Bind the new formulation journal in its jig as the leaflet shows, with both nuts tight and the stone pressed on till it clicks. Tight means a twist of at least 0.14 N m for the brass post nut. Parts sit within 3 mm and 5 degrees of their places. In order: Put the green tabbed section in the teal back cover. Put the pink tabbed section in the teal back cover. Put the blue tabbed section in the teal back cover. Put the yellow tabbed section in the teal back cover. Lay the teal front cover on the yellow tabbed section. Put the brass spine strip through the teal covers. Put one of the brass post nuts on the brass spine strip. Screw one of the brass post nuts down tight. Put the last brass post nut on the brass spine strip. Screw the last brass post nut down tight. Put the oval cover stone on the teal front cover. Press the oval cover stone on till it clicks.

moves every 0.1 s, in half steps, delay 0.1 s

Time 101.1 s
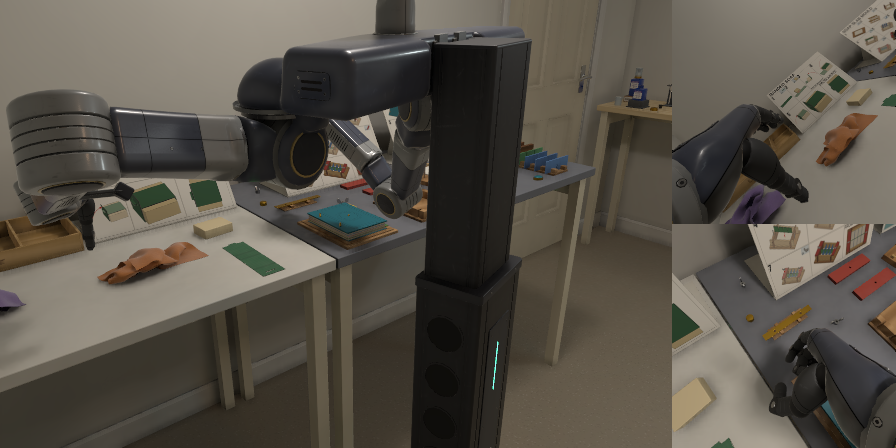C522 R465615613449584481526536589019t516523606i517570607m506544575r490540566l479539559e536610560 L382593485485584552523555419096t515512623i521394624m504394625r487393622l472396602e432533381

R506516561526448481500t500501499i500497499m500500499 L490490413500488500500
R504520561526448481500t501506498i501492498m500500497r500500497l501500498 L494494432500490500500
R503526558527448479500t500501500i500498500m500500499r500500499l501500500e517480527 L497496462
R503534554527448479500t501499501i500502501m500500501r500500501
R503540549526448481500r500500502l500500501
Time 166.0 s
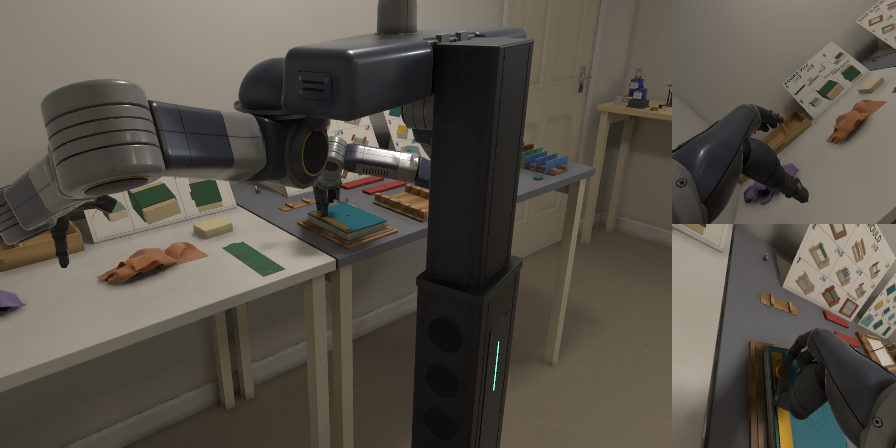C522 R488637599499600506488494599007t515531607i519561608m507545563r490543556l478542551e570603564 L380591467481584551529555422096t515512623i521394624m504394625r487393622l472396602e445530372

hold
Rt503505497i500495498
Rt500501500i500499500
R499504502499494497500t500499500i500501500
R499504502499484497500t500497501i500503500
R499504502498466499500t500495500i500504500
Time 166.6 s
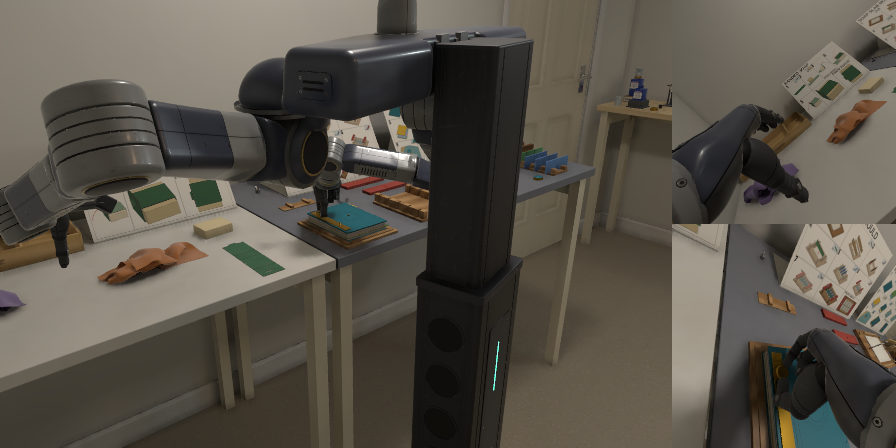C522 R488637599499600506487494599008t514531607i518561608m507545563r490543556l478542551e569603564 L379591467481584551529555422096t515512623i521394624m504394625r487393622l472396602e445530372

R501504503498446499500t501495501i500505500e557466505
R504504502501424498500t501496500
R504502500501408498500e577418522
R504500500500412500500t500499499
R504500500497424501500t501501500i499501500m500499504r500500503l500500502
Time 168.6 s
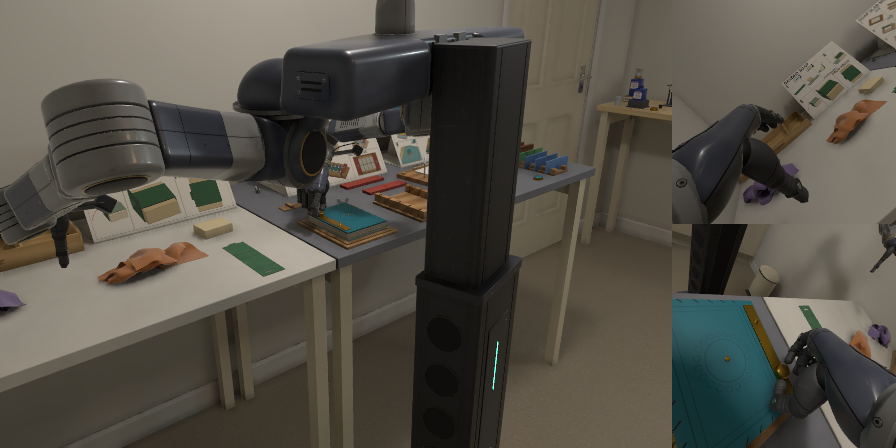C522 R486637599498600495476494403014t517526607i517568608m506543574r490540566l479539559e552569590 L379591467481584551529555422096t515512623i521394624m504394625r487393622l472396602e445530372

hold
Rt500501500i500499500
Rt500505500i500495500
hold
Ri500495500
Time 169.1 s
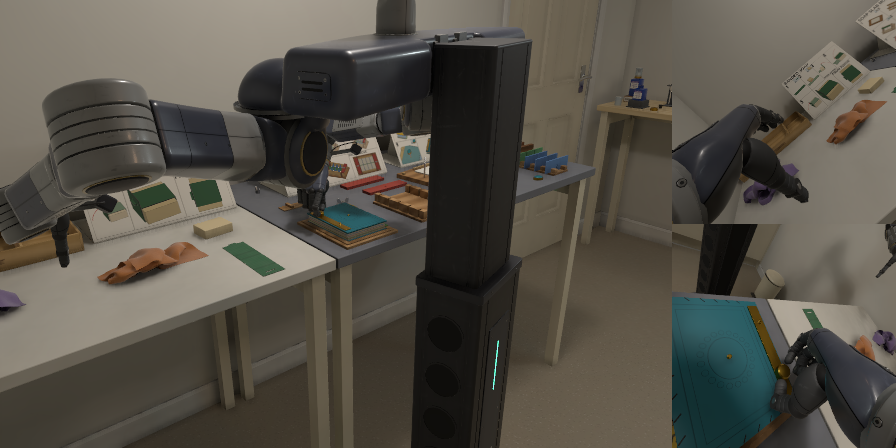C522 R486637599499600495478494403013t517527607i517567608m506543574r490540566l479539559e552569591 L379591467481584551529555422096t515512623i521394624m504394625r487393622l472396602e445530372

Ri500499500
Rt500497499i500499499
Rt501507496i502490495m500500498r500500498l500500499
Rt502515492i504483491m500500497r500500497l500500497
Rt501511495i502487494m500500497l501500497
Rt501512494i501486493m500500497r500500497
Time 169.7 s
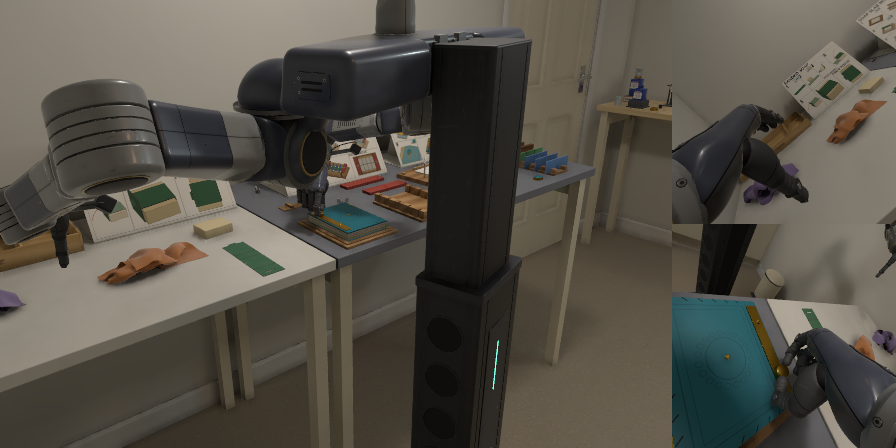C522 R486637599499600495478495403007t517531606i522563608m506543572r490540564l478539557e552569591 L379591467481584551529555422096t515512623i521394624m504394625r487393622l472396602e445530372

Rt502513494i498485492m500500497r500500497l501501498
Rm500500497
Rt504514493m500500497r500501498l500501498
hold
Rt504515492i502484491m500501498r499501498l500501498
R504502500500516500500
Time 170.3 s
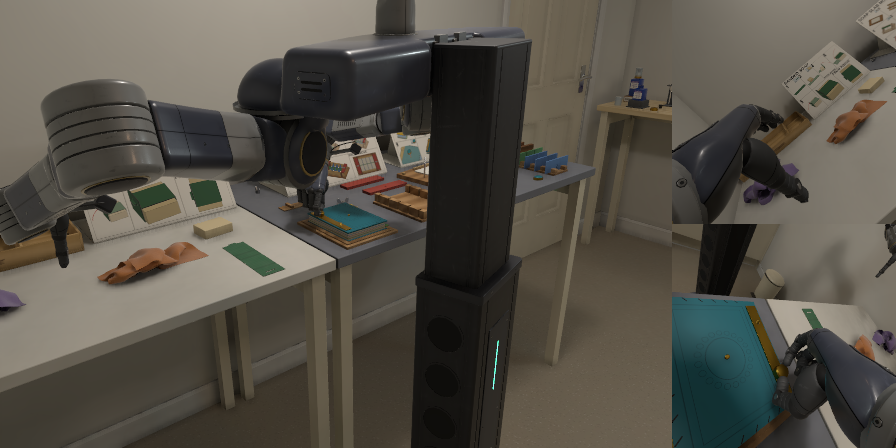C522 R486637599499600495478495403007t516531606i519562608m506543567r491541560l479541554e552569591 L379591467481584551529555422096t515512623i521394624m504394625r487393622l472396602e445530372

R504502500500538500500t504516491i502483490m500501499r499501498
R504502500500560500500e565512485
R504504500500578500500t504518491i503482490m500500499r500501499
R504504500500586500500e590514469
R504504500500588500500t505519490i503481489r500501499l500500499
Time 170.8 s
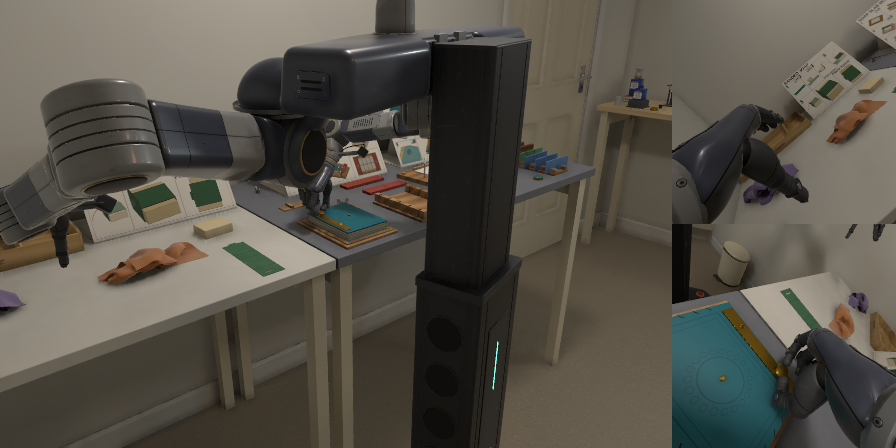C522 R486637599497600496440495420007t516531606i519562607m506545565r490542558l479541553e565572587 L379591467481584551529555422096t515512623i521394624m504394625r487393622l472396602e445530372

R503504499500586500500e577506463
R503504499499582502500t505520488i504480488m500500499e566492467
R503504499499574502500
R503504497500564500500
R502504496499544502500t505522487i504479487m500501499r500500499l500500499
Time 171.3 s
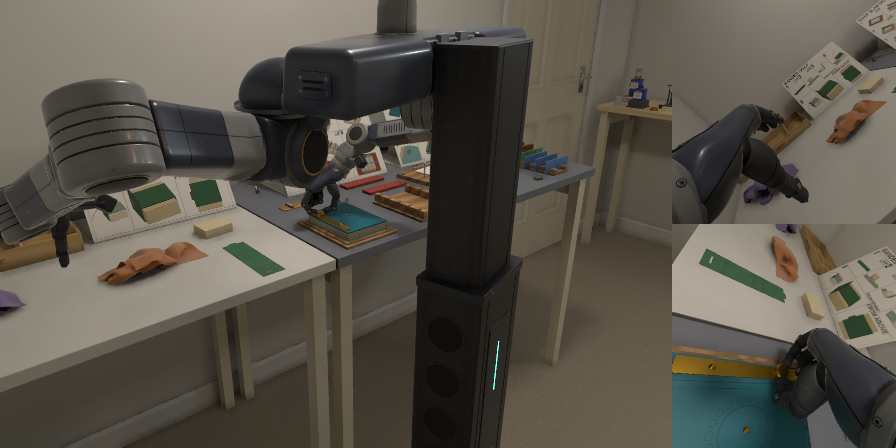C522 R487637600495600499401495485007t516531606i519562608m506544564r490543557l478541552e584570579 L380591467481584551529555422096t515512623i521394624m504394625r487393622l472396602e445530372

R502504496499520502500
hold
Re498494504
hold
hold
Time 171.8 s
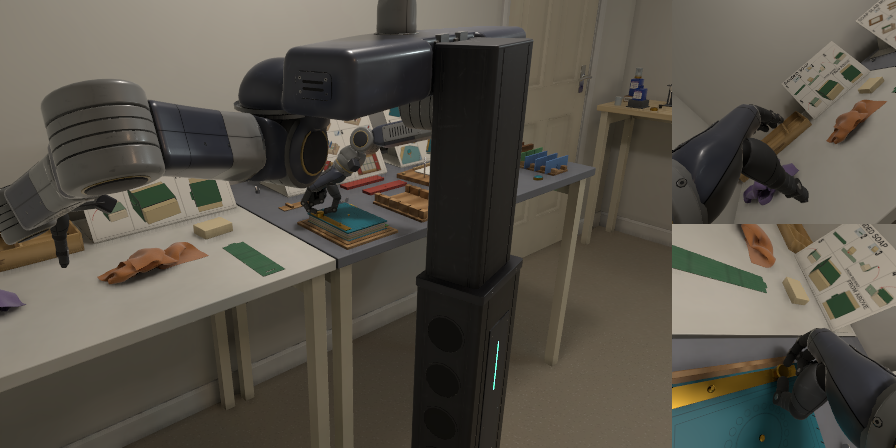C522 R487637600495600500400495505007t516532606i518562608m506545563r490543556l478541551e587567578 L379591467481584551529555422096t515512623i521394624m504394625r487393622l472396602e445530372

Rt506521488i505480487
R501504498500500500500t503511495i502489495
R501504498500498500500t500499500i500499500
R500504500500494500500t500498500i500501500
R500504500500486500500t500497500i500503500
R500504500500468500500t499496500i499505500
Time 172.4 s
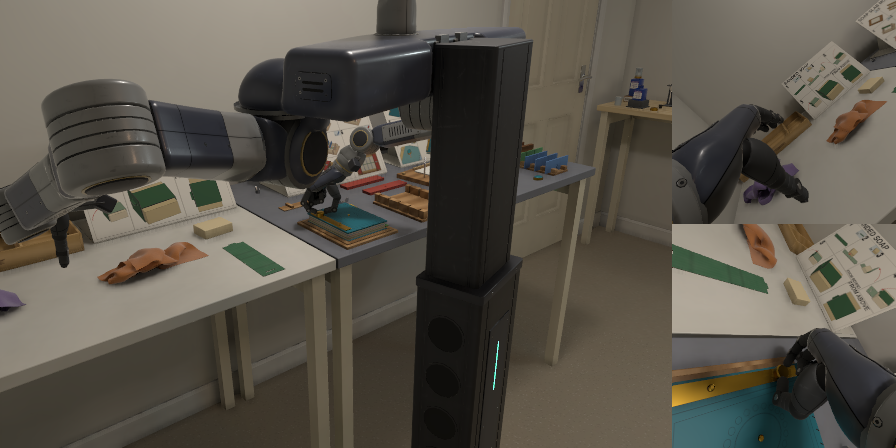C522 R487637600495600501400495502008t516531606i518562608m506545563r490543556l478541551e587567578 L379591467481584551529555422096t515512623i521394624m504394625r487393622l472396602e445530372

R501502498500450500500t499496500
R501498498500428500500t500498500i500503500m500499502r500499501l500499501e451518523
R499498497500410500500t501499500m500499505r500499504
R499498497500400500500i500501500m500498507l501498505e408498543
R499500497498398499500t501500500m500499507r500499507l501499504
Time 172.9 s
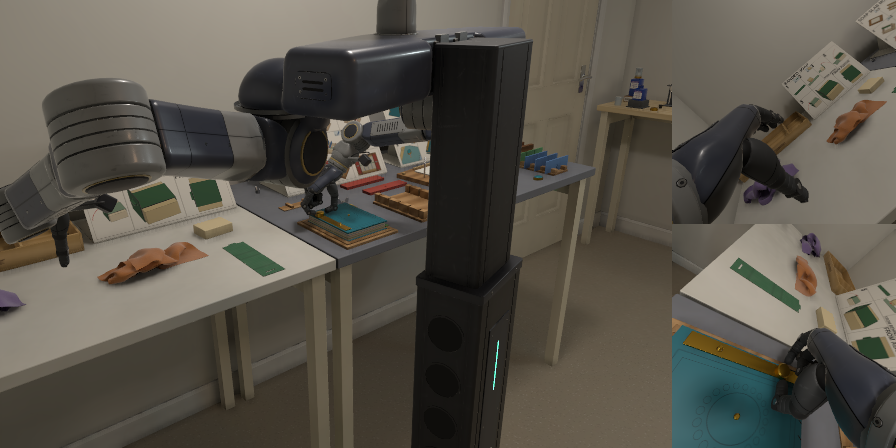C522 R487637600496600498414495449015t516526606i517567608m506544565r490542558l478541552e576573582 L380591467481584551529555422096t515512623i521394624m504394625r487393622l472396602e445530372

R499498497500408500500m500500506l501498504e395484536
R502498496500424500500m500500504r500499505l501500504
R503498499501456498500r500500502l500500504
R503498499501486498500r500500502
R503498499500498500500l500500501
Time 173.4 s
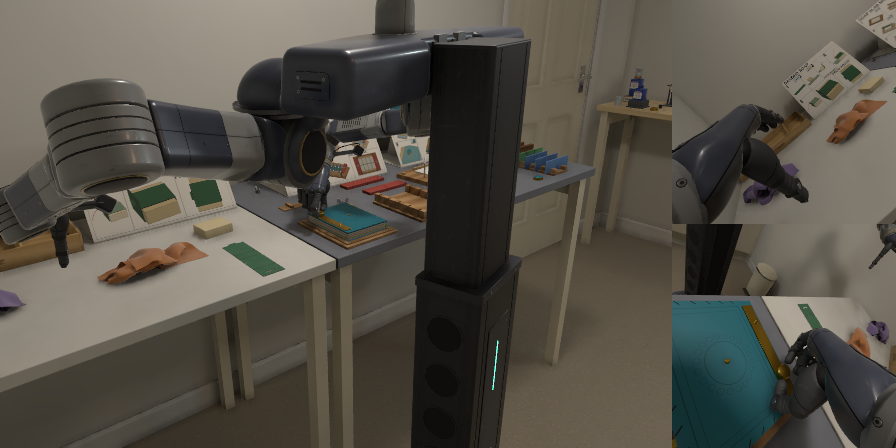C522 R486637599498600495471495404014t517526606i517568608m506543574r490540565l479539558e554570590 L379591467481584551529555422096t515512623i521394624m504394625r487393622l472396602e445530372

hold
hold
hold
hold
Rt501505500i500495500
hold
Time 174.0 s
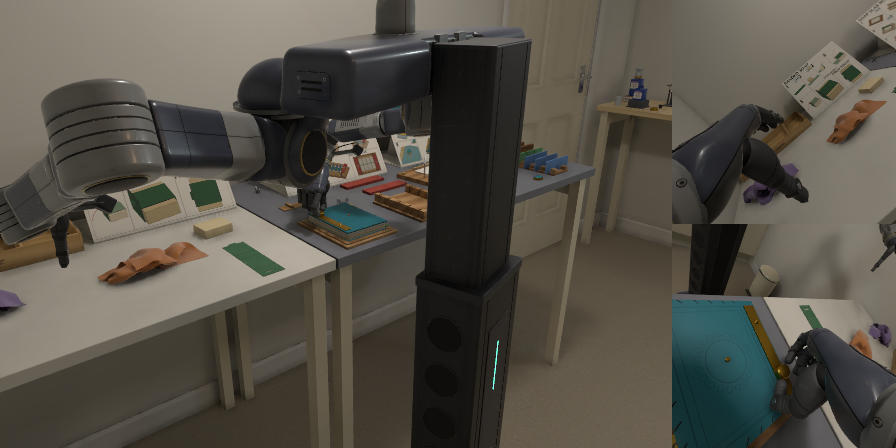C522 R486637599498600495472494404014t517526606i517568608m506543574r490541566l478539559e554570590 L379591467481584551529555422096t515512623i521394624m504394625r487393622l472396602e445530372

Ri501495500
Ri500495500
Rt500500499i501496498
Rt501509495i502488493m500500498r500500497l500500498
Rt502516492i504484490m500500497l501500497
Rt502514494i503486492m500500497r500500497
Rt501516493i501483491m500500497r500500497l501501497
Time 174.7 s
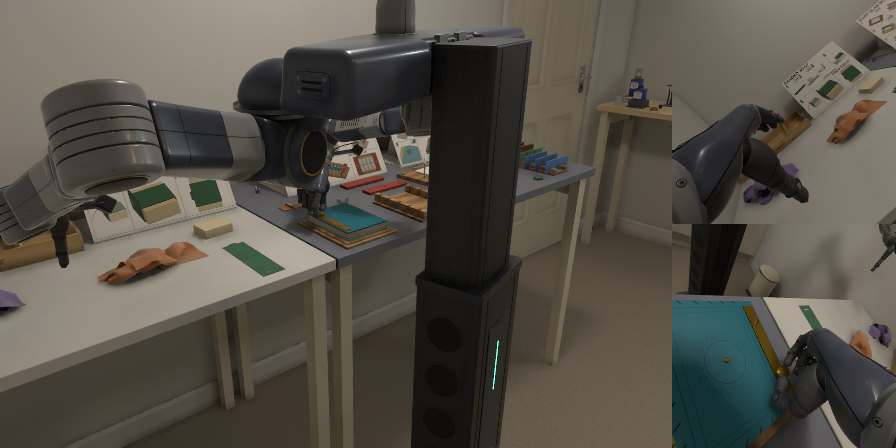C522 R486637599498600495472495404007t518531605i520563607m506543572r490541564l478539558e554570590 L379591467481584551529555422096t515512623i521394624m504394625r487393622l472396602e445530372

Rm500500497r500500497
Rt504517492i500482491m500500497l500500498
Rt505517491i502481490m500500497r500500497l500500498
R497504501500516500500
R499504502500546500500t505518490i504480488m500500497r500501498l500501498e548508490
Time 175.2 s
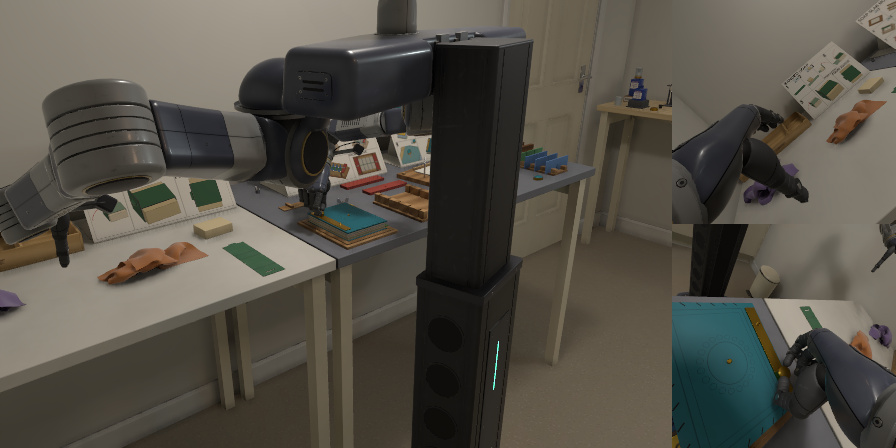C522 R487637599499600495473495404006t515532606i518563608m506543568r490540560l479540554e554569590 L380591467481584551529555422096t515512623i521394624m504394625r487393622l472396602e445530372

R501504503502572501500t505519489m500501498r500501498
R501504503500592500500t505520489i505479487m500501498l500501499e597516467
R502504501500600500500
R504504502500600500500t504521488i503479486m500501499r499501499l500501499e590504458
R503504503499592502500e573486466
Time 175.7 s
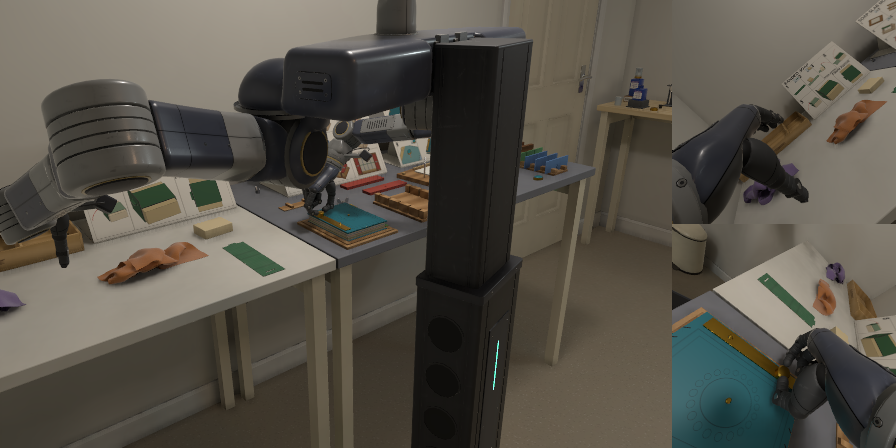C522 R487637599496600497419496442007t516532606i518562608m506544565r490541558l478541552e574572584 L380591467481584551529555422096t515512623i521394624m504394625r487393622l472396602e445530372

R503504503500582500500t506522487i505478485m500500499
R502504501499558502500m500500499r500501499
R502504501499528502500
hold
hold
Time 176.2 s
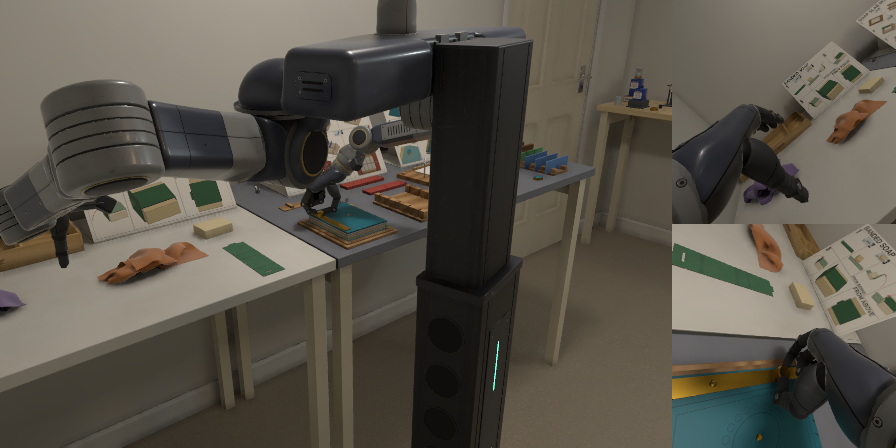C522 R487637599495600500400495498007t516532606i518562608m506545563r490543557l478542551e586567578 L379591467481584551529555422096t515512623i521394624m504394625r487393622l472396602e445530372

hold
Rt503512495i502488494
R501504503500500500500t501500500i500499500
R501504503500496500500t500498500i500501500
R501504503499490502500t500497500i500503500
R501504503499476502500t499495501i499505500
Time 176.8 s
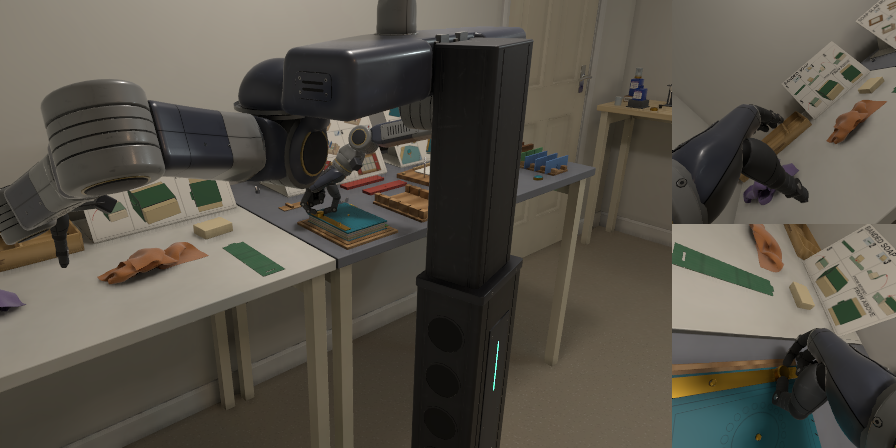C522 R487637599495600500400495496008t517531606i518563608m506545563r490543556l478542551e586568579 L379591467481584551529555422096t515512623i521394624m504394625r487393622l472396602e445530372

R502502501500460500500t499496500
R501498498500442500500i499504500m500500501r500500501l500500501e462512518
R499498497500426500500t501499500i500501500m500499505r500499502
R499498497500418500500m500498507r500498506l501498505
R499500497500418500500m500498508r500499505l500499504e419492537
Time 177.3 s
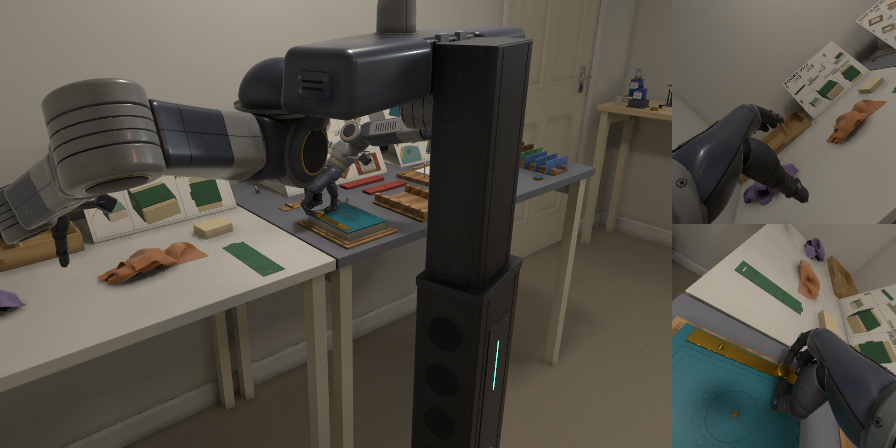C522 R487637599496600497416495447015t516526606i518568608m506544566r490542558l478542552e577572582 L380591467481584551529555422096t515512623i521394624m504394625r487393622l472396602e445530372

R501500498500426500500m500500506r500499503
R501498498500440500500r500500502l501498503
R502498496500466500500m500501502r500500502l501498503
Rr500500502l501499503
Rm500500501r500500502
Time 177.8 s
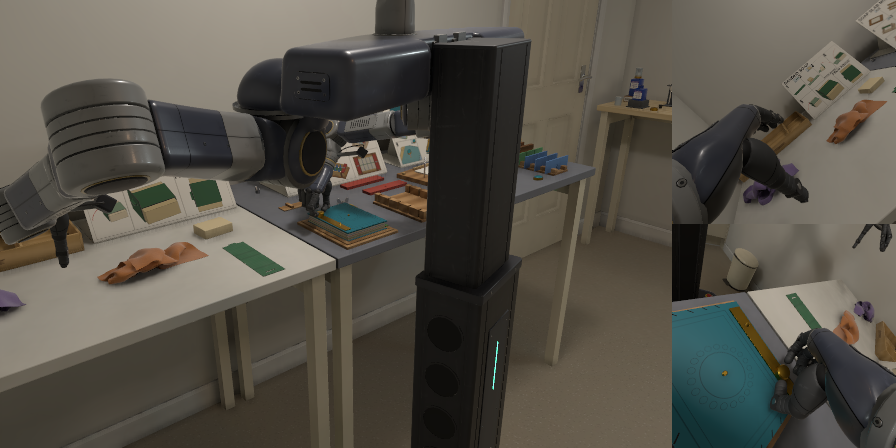C522 R486637599497600495454495412015t517526607i518568608m506544573r490541564l479538558e560571589 L379591467481584551529555422096t515512623i521394624m504394625r487393622l472396602e445530372

Rr500500502
Rt501504500i500495500r500499502
Rt501505500
Ri500494500
hold
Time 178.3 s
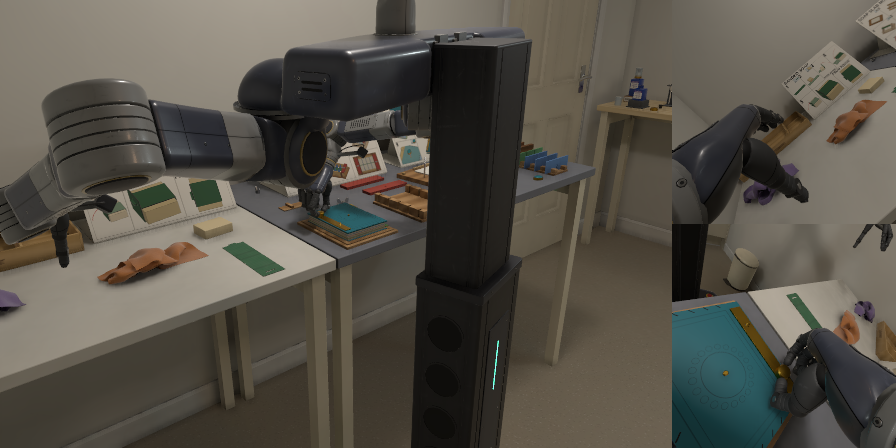C522 R487637599498600495453495412010t517529607i518564609m506544574r490540566l479539559e560571589 L379591467481584551529555422096t515512623i521394624m504394625r487393622l472396602e445530372

Rt500498500i500498499
Rt501506496i502491495m500500498r500501498l500500499
Rt502516492i504483490m500500497r500500497l500500497
Rt502521488i504479486m500500497l501500497
Rt502521489i504480488m500500497r500500497
Rt503523487i505478486m500500497r500500497l501501498
Rm500500497l501501498
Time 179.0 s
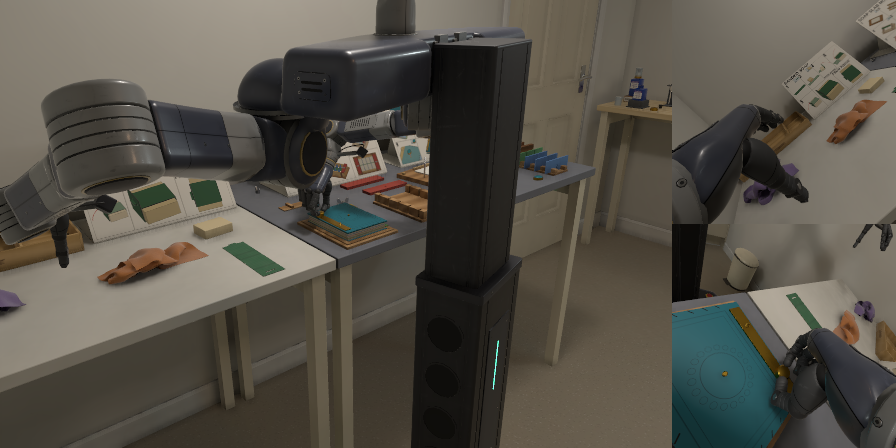C522 R486637599498600495453495412007t518530606i519562608m506544571r490540563l479539556e560571589 L379591467481584551529555422096t515512623i521394624m504394625r487393622l472396602e445530372

Rt502522487m500500497r500500497l500500498
R502500501500504500500m500500497l500500498
R502502501500528500500e527502492
R504502502500554500500i505477485m500500497r500501497l500501498
R504502502500576500500e578510470
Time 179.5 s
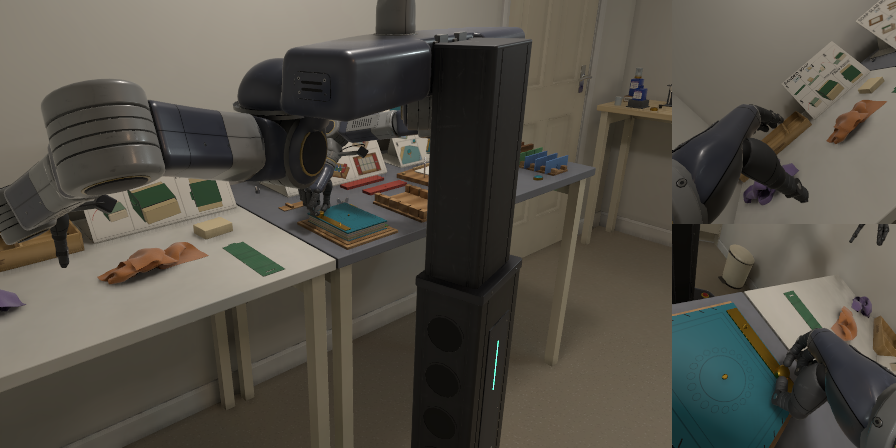C522 R487637599498600496445495416007t517531607i518562608m506544566r490540559l479540553e563571588 L379591467481584551529555422096t515512623i521394624m504394625r487393622l472396602e445530372

R503502503501590503500
R503502503501584503500m500501498r500501499l500501499e574502464
R503502503499570502500
R503502503499542502500
Rt508522487r499501499
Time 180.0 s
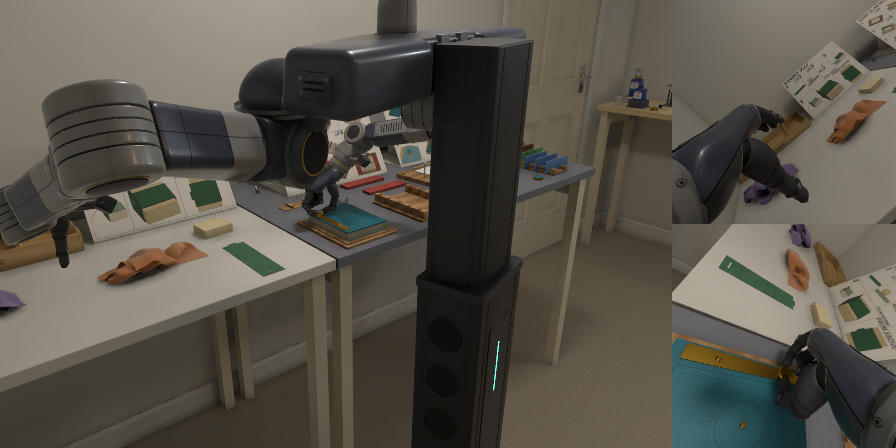C522 R487637599495600499404495472007t513532606i519562609m506544563r490541557l478541551e582571580 L380591467481584551529555422096t515512623i521394624m504394625r487393622l472396602e445530372

R500502504500506500500
hold
hold
Rt508517491i503482489
Rt503506497i501493497
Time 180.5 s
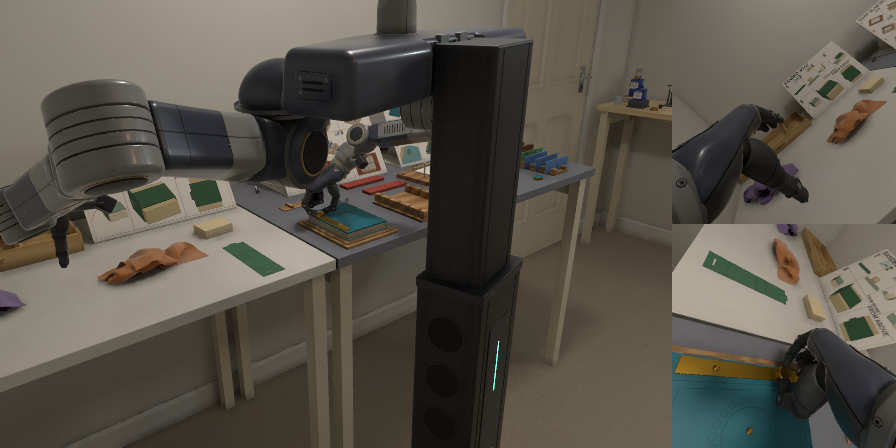C522 R487637599495600499403495478007t512532607i519562609m506545562r490542556l478541551e584571579 L379591467481584551529555422096t515512623i521394624m504394625r487393622l472396602e445530372

Rt500499500i500501500
Rt500498500i501502500
Rt499496500i500504500
Rt499495501i500505500
Rt501493501i499507499m500499505r500500503l500499502
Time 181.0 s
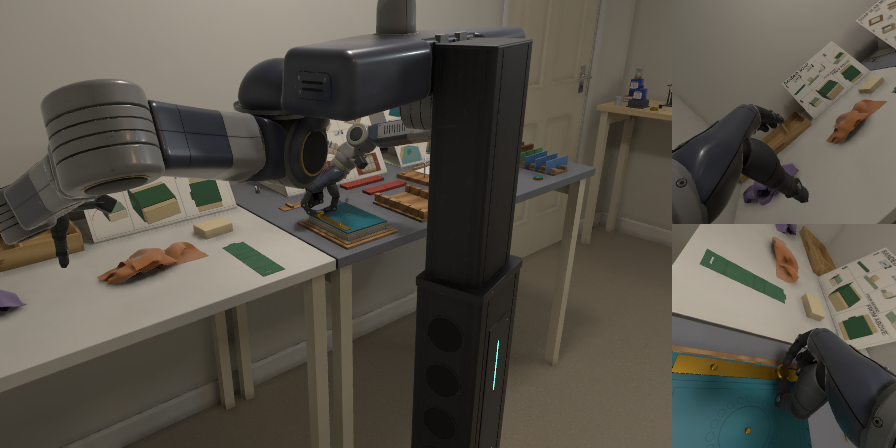C522 R487637599495600499402495479010t513530607i519564609m506545562r490542556l478541551e584571579 L379591467481584551529555422096t515512623i521394624m504394625r487393622l472396602e445530372

R503498497t503496500i499505499m500499506r500499504l501498505
Rt504498499i499502499m500501507r500498507l500499504
Ri499500500m500500506
R500496500m500500505r500499505l500500502
R500480500t501500500m500499504r500500502e499482506
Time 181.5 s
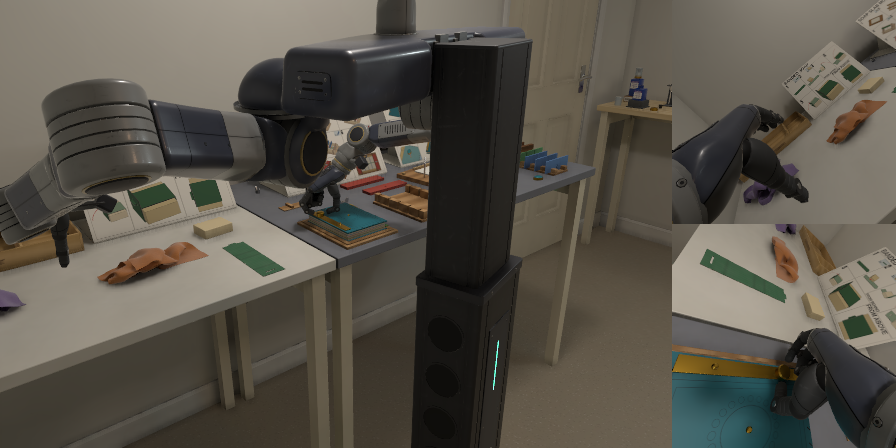C522 R487637599495600499402495479019t516524606i518570608m506544570r490540563l478540556e584571579 L379591467481584551529555422096t515512623i521394624m504394625r487393622l472396602e445530372

R503460499r500500502
R503440499l500500502
R501430498
R501436498e503462508
R503452499l501500501
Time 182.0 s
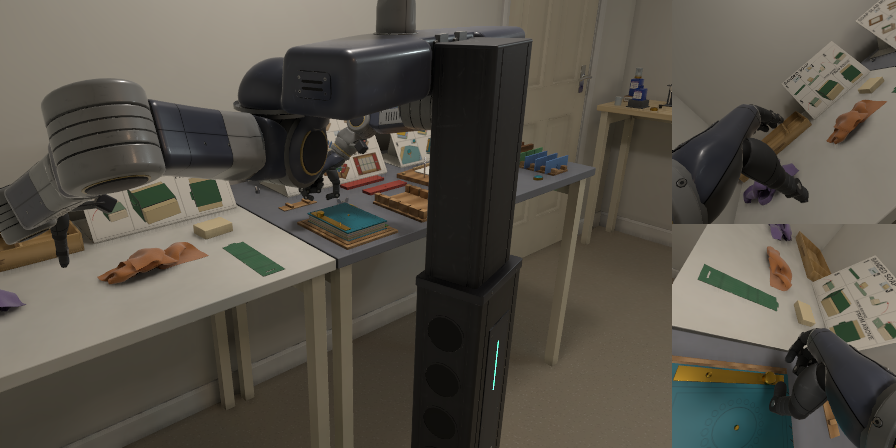C522 R487625599495600499402495479018t517524606i517570608m506543574r490540566l478540558e585564580 L379591467481584551529555422096t515512623i521394624m504394625r487393622l472396602e445530372

R503472499
hold
hold
hold
hold
Le503518493
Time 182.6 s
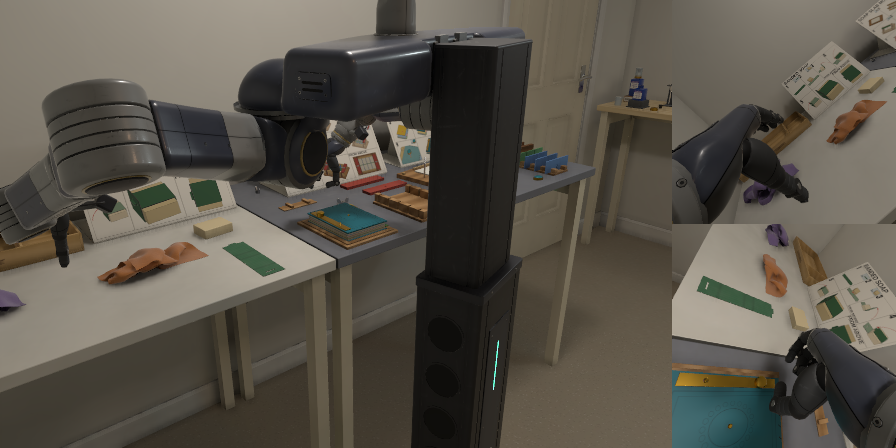C522 R487618599495600499402495479018t517524606i517570608m506543574r490540566l479540559e586560580 L379591467481584551529555422096t515512623i521394624m504394625r487393622l472396602e445530372

Le508534486
Le507534488
Le506526492
hold
hold
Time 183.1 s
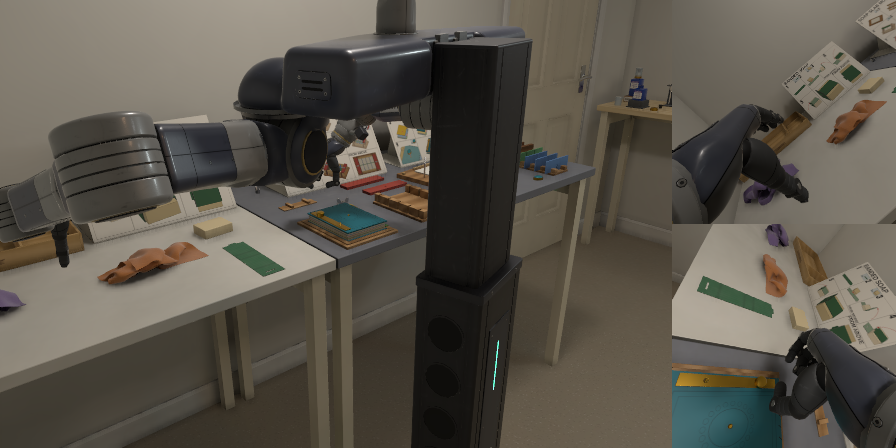C522 R487618599495600499402495479018t517524606i517570608m506543574r490540566l479540559e586560580 L379591467481584551529555422096t515512623i521394624m504394625r487393622l472396602e447536370

hold
B498496500
B492487500
B484475500
B478465499
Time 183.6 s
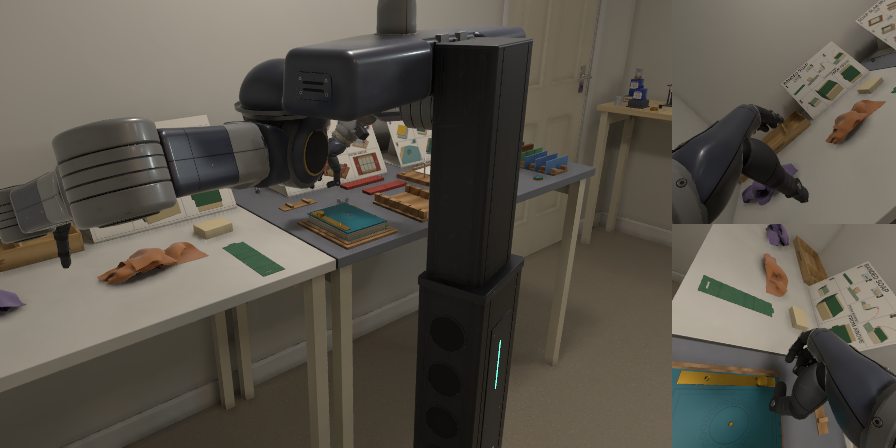C522 R488618600495600499402495479018t517524606i517570608m506543574r490540566l479540559e589560581 L381592467481584551530555422096t515512623i521394624m504394625r487393622l472396602e450537371

B473457499
R507500503 B469452499
B468449499
B469451499
B472455500
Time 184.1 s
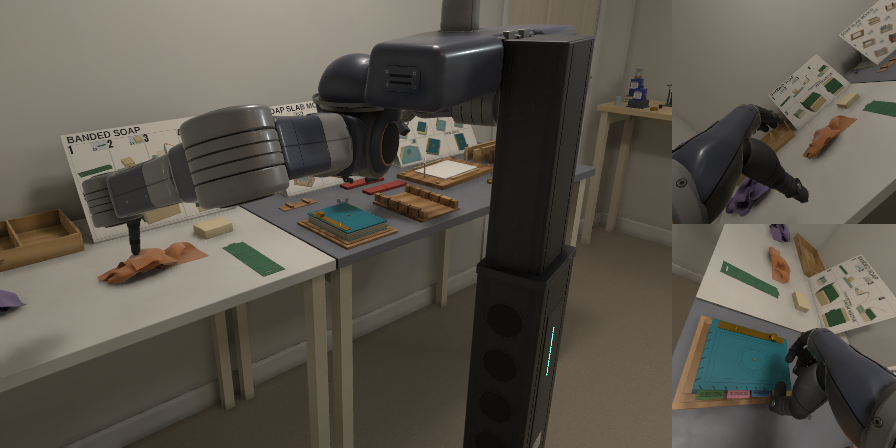C522 R517618610495600499402494480018t517524606i517570608m506543574r490540566l479540559e616560591 L409591478481584551529555421096t515512623i521394624m504394625r487393622l472396602e476537380

B476462500
B481470500
B488481499
B495492499
hold
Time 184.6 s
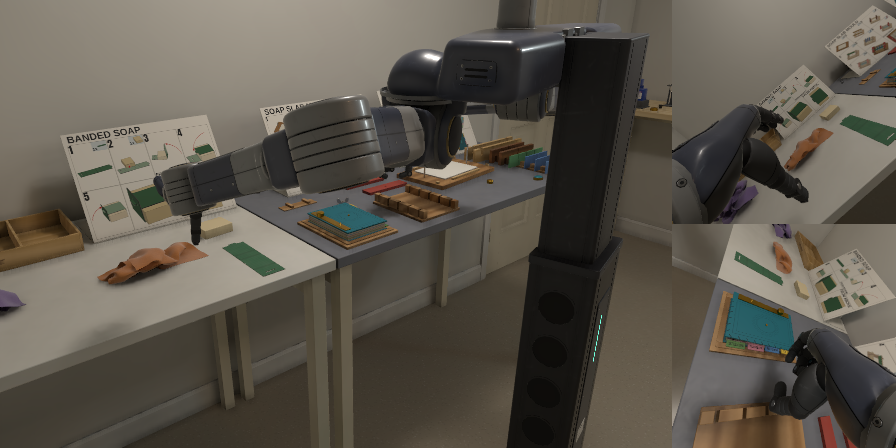C522 R539618618494600499402494480018t517524606i517570608m506543574r490540566l479540559e637560598 L431590486481584551529555421096t515512623i521394624m504394625r487393622l472396602e497537388

hold
hold
hold
hold
hold
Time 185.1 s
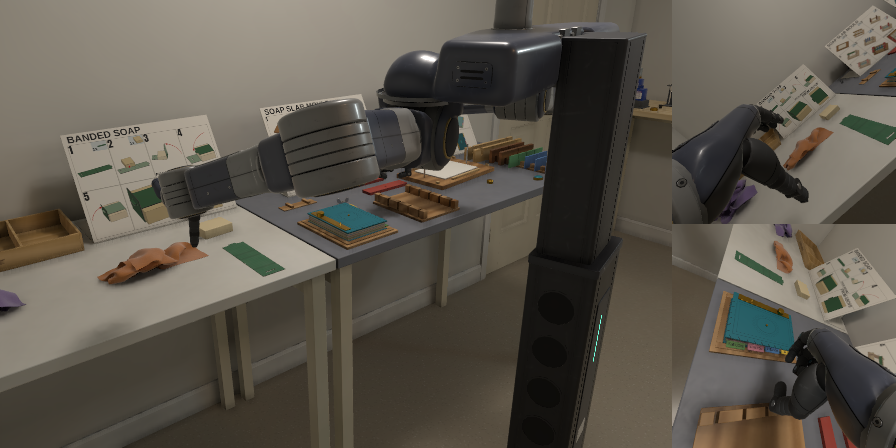C522 R538618617495600499402495480018t517524606i517570608m506543574r490540566l479540559e637560598 L430591486481584551529555421096t515512623i521394624m504394625r487393622l472396602e497537388

hold
hold
hold
R522498516500514500500t500499500i500501500
R546498535500530500500
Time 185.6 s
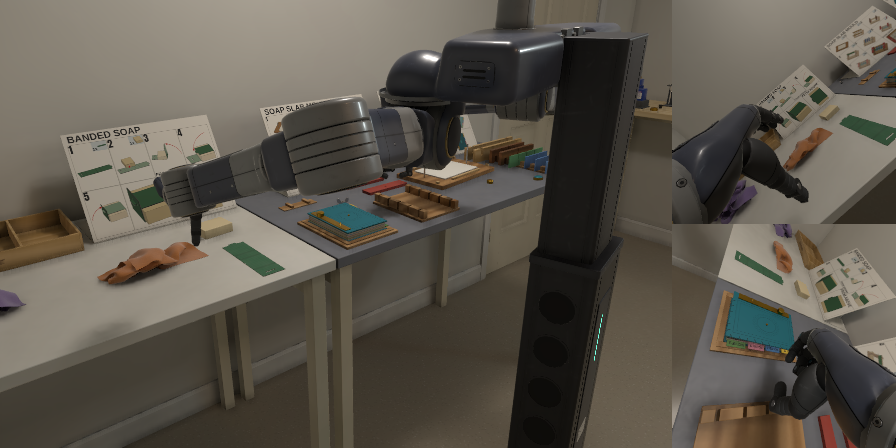C522 R538618618495600499402495480018t517524606i517570608m506543574r490540566l479540559e638560598 L430591486481584551529555421096t515512623i521394624m504394625r487393622l472396602e497537388

R566500550500542500500e550486465
R577500559500550500500e552482459
R580498562500554500500e548478459
R578498561500554500500e540478463
R578500561500552500500e534474466
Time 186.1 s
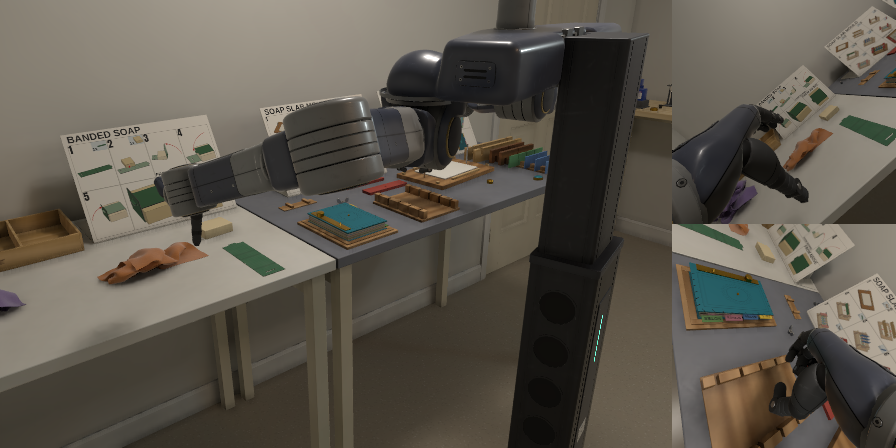C522 R556618631495600501402495520020t517523606i517571608m506543574r490540566l479540559e650556588 L431591486481584551529555421096t515512623i521394624m504394625r487393622l472396602e497537388

R579500564502552501500e528472470
R579498564503554499500e521472476
R580498562501554498500e513466486
R580500562500554500500e505464493
R578500561500554500500e502466496
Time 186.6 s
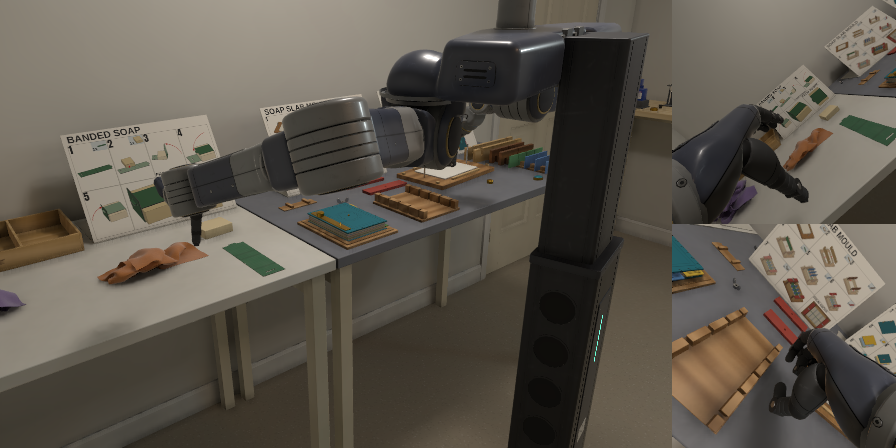C522 R578618649496600504425495566020t517523606i517571608m506543574r490540566l479540559e657549581 L430591486481584551529555421096t515512623i521394624m504394625r487393622l472396602e497537388

R580498562500554500500e497472501
R579498564500554500500e492478508
R579500564501554498500
R578502561501554498500
R576510561500554500500
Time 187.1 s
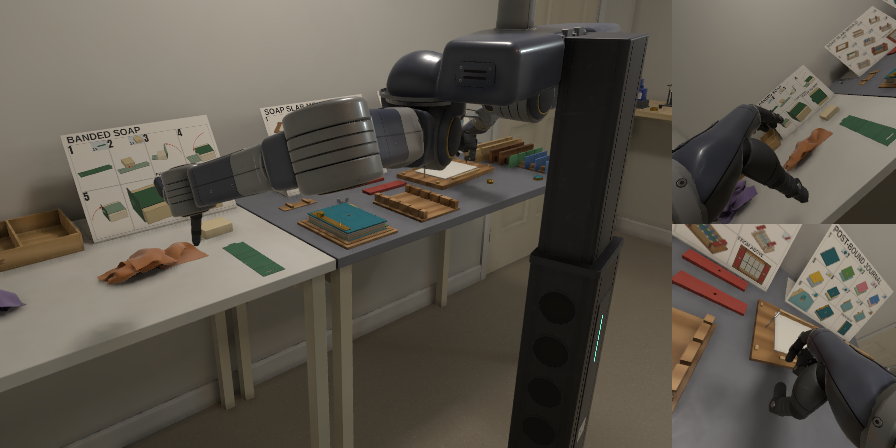C522 R600619667498600505468495594020t517523606i517571608m506543574r490540566l479540559e656542582 L430591486481584551529555421096t515512623i521394624m504394625r487393622l472396602e497537388

R575522560502554501500e477512529
R572538556503554499500
R567550552501554498500
R555558545500550500500
R544560536500544500500
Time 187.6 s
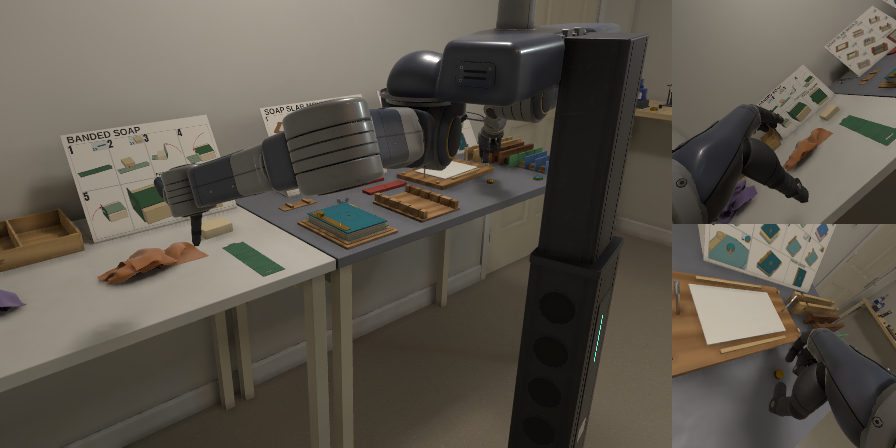C522 R620627684501600505519495598020t517523606i517571608m506543574r490540566l479540559e649548590 L430591486481584551529555421096t515512623i521394624m504394625r487393622l472396602e497537388

R535554526501526498500e465536526
R525540517501510498500
R515520506
R503506499
hold
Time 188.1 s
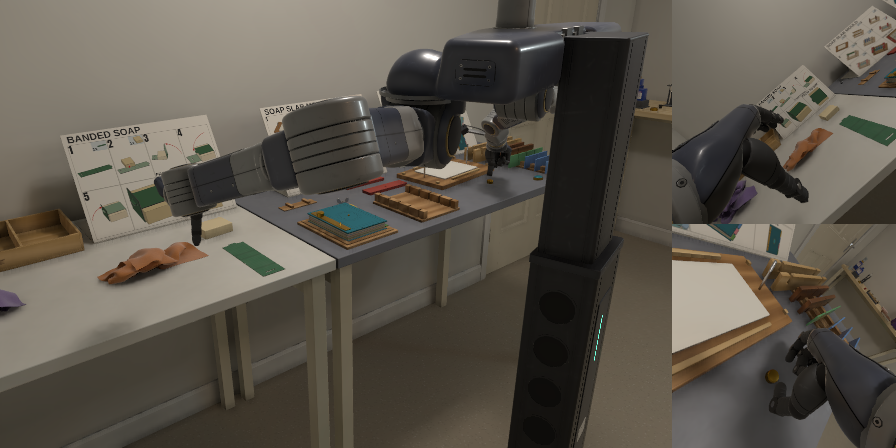C522 R629639691502600505539495592020t517523606i517571608m506543574r490540566l479540559e642557595 L430591486481584551529555421096t515512623i521394624m504394625r487393622l472396602e497537388

hold
hold
hold
hold
R499498497
hold
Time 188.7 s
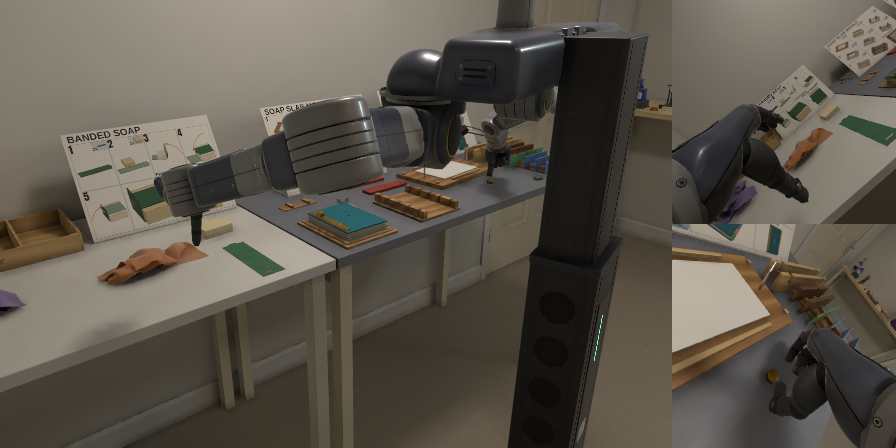C522 R629639691502600505539495592020t517523606i517571608m506543574r490540566l479540559e642557595 L430591486481584551529555421096t515512623i521394624m504394625r487393622l472396602e497537388

hold
hold
R502512501
R504528502
R504534502
R502532501
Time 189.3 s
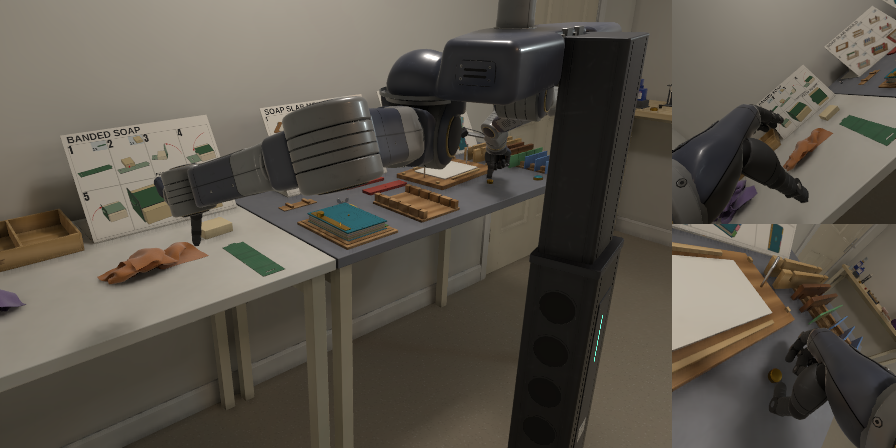C522 R629642691502600505539495592020t517523606i517571608m506543574r490540566l479540559e641559596 L430591486481584551529555421096t515512623i521394624m504394625r487393622l472396602e497537388

R501526498
R503518499500500500500
R501508498
R501504498
Rt500499501
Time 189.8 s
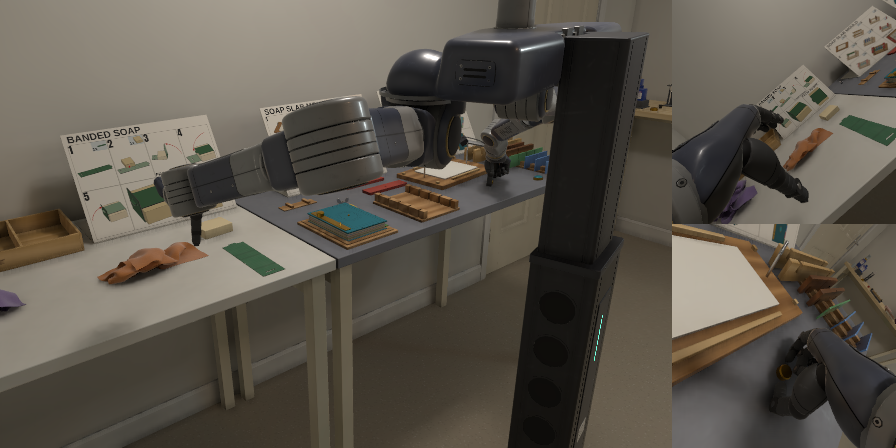C522 R629648691502600505539495592019t517523606i517571608m506543574r490540566l479540559e639564596 L430591486481584551529555421096t515512623i521394624m504394625r487393622l472396602e497537388

hold
Rt500499501
R501502498
R501500498t501498501
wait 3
R501500498t500503501i500496500
Rt500504501i500495500
